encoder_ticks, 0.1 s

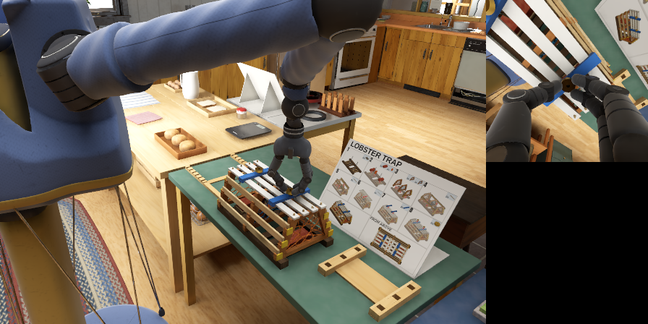R joints 116 42 -131 125 -62 2 -157, 627 -262 981, 1 -1 -100, 80 -59 2, 15, tips 0 -20 175, 15 17 176, -15 17 176. Torso joints 773. Camera 96 -1127 1575, 35 82 -45, 92 -39 1
3373,2532,556,3468,1344,2073,258,15,0,-20,175,15,17,176,-15,17,176,773

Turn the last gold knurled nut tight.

3350,2542,590,3462,1315,2072,501,0,0,1,165,15,3,171,-15,2,171,774
